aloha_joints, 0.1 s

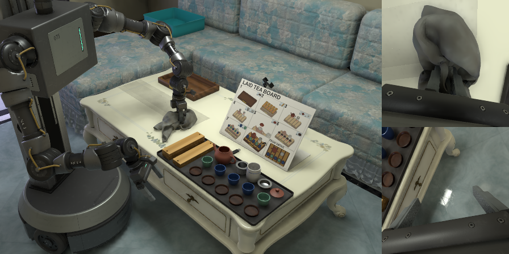R joints 19 16 -17 95 -60 -67 75, 557 -188 548, 48 15 -87, 13 -99 -10, 110. L joints 55 53 -92 89 -59 -20 -20, 427 412 481, 0 1 -100, 63 -77 -1, 19. Torso joints 544. Base. Camera 1033 -1145 1505, -28 79 -54, 94 33 0
[0.960, 0.926, -1.599, 1.552, -1.031, -0.351, -0.350, 0.17, 0.331, 0.272, -0.292, 1.661, -1.055, -1.173, 1.305, 1.00, 0.544, 0.000, 0.000, 0.000]

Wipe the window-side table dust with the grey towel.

[0.855, 1.058, -1.598, 1.649, -0.926, -0.366, -0.329, 0.09, 0.335, 0.267, -0.293, 1.658, -1.061, -1.180, 1.308, 1.00, 0.543, 0.000, 0.000, 0.000]
